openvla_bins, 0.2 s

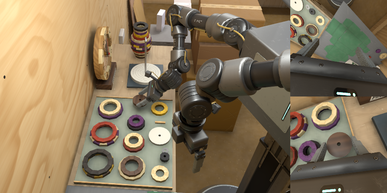R -24 13 1445, -70 45 55, 11 -70 71, 73. L 117 158 831, 0 71 70, 37 65 -66, 110. Base. Camera 1091, 0 -71 -70

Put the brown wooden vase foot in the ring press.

130 93 123 128 129 129 127 128 128 128 128 128 128 255 128 128 128
